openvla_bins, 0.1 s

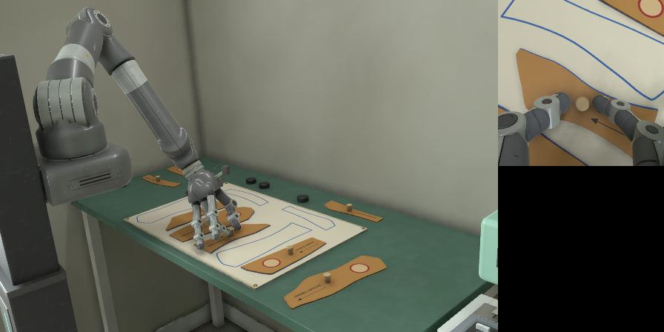R -54 170 1536, 55 84 -2, -44 27 -85, 27, tips 0 -26 176, 30 117 163, 0 24 178, -30 117 164. Base. Camera 660, -8 -95 -31

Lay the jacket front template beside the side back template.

129 124 126 128 128 128 53 128 127 128 128 129 127 128 128 128 128 129 127 128 128 128
